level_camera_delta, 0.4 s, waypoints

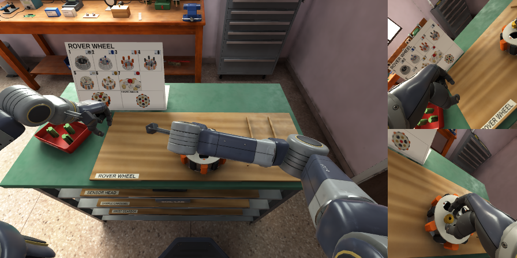R -2 536 343, 0 100 0, 31 0 95, 32, tips 14 23 124, 24 70 125, 6 69 125, -10 41 61, -22 39 55. L -295 465 366, 0 100 0, -26 0 -96, 17, tips 15 -25 124, 15 -69 126, 6 -43 74, -10 -40 66, -21 -39 59. Base. Head 0 52. Camera 638, 0 79 61, 100 0 0

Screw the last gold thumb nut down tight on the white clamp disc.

R546479505500457501504t501499501i500502500m501502501r500499505l501500503 L500500500500501500501t500499500i500500500m500500500r500501500l500500501 B500500500 E505498
